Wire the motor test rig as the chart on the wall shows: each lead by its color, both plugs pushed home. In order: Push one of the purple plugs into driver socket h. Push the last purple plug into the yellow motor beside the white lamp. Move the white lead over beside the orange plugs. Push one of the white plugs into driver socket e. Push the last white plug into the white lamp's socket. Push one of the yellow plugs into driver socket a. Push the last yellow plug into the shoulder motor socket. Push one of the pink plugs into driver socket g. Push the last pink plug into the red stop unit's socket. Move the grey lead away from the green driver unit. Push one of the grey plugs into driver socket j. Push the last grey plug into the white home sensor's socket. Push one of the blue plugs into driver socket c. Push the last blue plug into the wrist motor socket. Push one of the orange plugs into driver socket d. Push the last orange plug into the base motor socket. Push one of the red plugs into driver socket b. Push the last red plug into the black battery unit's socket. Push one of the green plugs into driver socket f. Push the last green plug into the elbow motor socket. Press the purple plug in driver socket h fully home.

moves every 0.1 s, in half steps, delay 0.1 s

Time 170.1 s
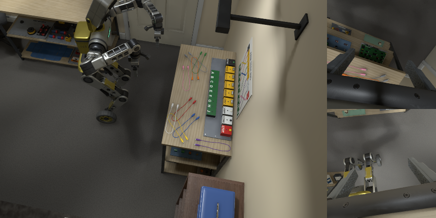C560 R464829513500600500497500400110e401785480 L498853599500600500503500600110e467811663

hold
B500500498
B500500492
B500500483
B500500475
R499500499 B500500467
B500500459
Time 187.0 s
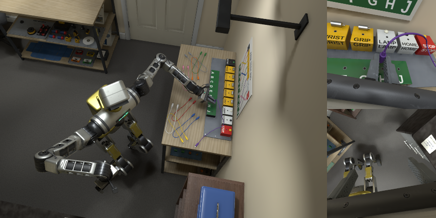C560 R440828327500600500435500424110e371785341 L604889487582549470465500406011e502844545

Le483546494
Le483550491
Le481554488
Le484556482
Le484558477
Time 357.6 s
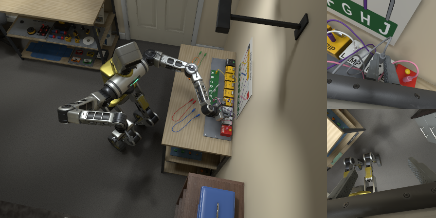C560 R454829390500600500436500423110e384785403 L624884457580558513516499401011e555834517

hold
L499500501
L500504500
L502514496501500499500
L503524492500500497500
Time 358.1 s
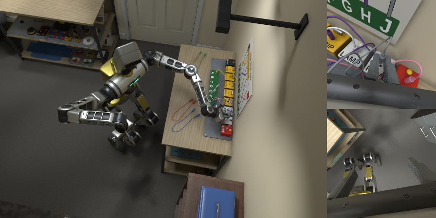C560 R454829390500600500436500423110e384785403 L624885457581557514517500401011e555836515

L503526492500500497500
L503524497
L499522499
L499522501
L500526500
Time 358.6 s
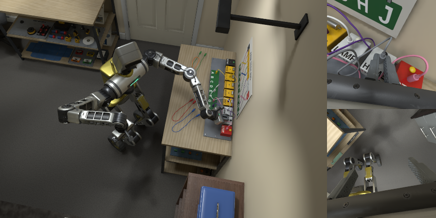C560 R454829390500600500436500423110e384785403 L624891456582556514517500401011e553840512

L499532501
L499530501
hold
hold
L499508501
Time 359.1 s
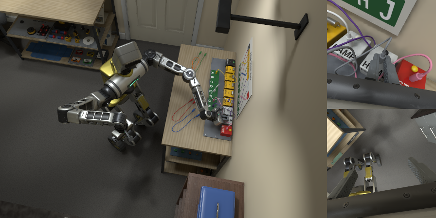C560 R453829390500600500436500423110e384785403 L624893456583554514517499402011e552842511

L499498501
L499496501
hold
hold
L499496501500500500515
hold
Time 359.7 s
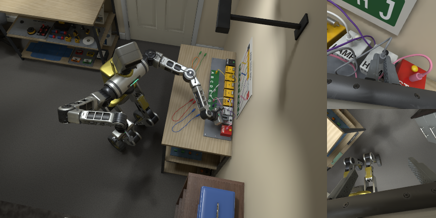C560 R454829390500600500436500423110e384785403 L624893456582556514517500401011e553841512

hold
hold
L483486497e504484499
L451460491
L425440487500506506500
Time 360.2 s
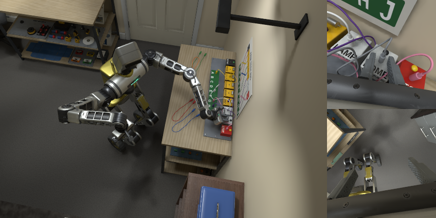C560 R454829390500600500436500423110e384785403 L623892455582556514517500401026e553839512

L417436487498518513500
L428446490499530520500
L446462495500538527500
L460472501503544533500
L464478506505548531500
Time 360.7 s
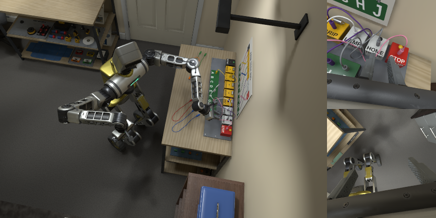C560 R454829390500600500436500423110e384785403 L605878453575566498497500400026e558829525

L464484511507548531500
L467488517510546532500
L468492521512546530500
L469498526515548527500
L471504527516548526500
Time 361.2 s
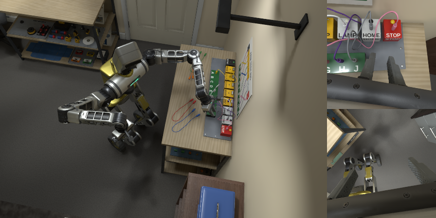C560 R454829390500600500436500423110e384785403 L595874456547585477456500410026e559825540

L471508527519546526500
L471514527522546523500
L472516526525548521500
L474516525526548519500
L474518525526546517500
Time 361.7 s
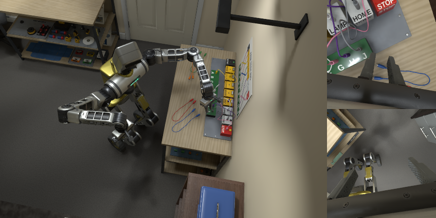C560 R454829390500600500436500423110e384785403 L587876463516597480422500438026e559825544

L474520525529546514500e500494473
L474520525529546511500
L472518523529546508500
L474520525531546507500
L475518523532546505500
